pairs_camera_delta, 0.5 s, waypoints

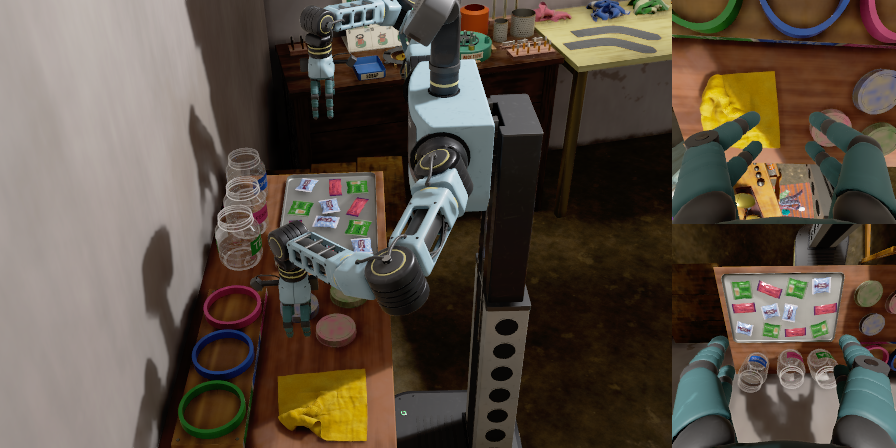R -32 -321 1961, 6 81 58, -3 59 -81, 112, tips 19 -66 131, 19 66 131, -19 66 131, -19 -66 131. L -81 211 1620, 5 81 59, -1 -59 81, 50, tips 19 34 131, 19 -33 131, -19 -33 131, -19 33 131. Base. Camera 1272, -6 -81 -59

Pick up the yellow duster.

R: position x=+0 y=+0 z=+0 | L: position x=+45 y=+96 z=-33 rotation rx=+0.0 ry=-0.6 rz=-0.7 grip=+5 thumb thumb_x=+0 thumb_y=+3 thumb_z=+0 index index_x=+0 index_y=-4 index_z=+1 middle middle_x=+0 middle_y=-4 middle_z=+1 ring ring_x=+0 ring_y=+4 ring_z=+1 | base forward=+0 left=+0 turn_left=+0.0
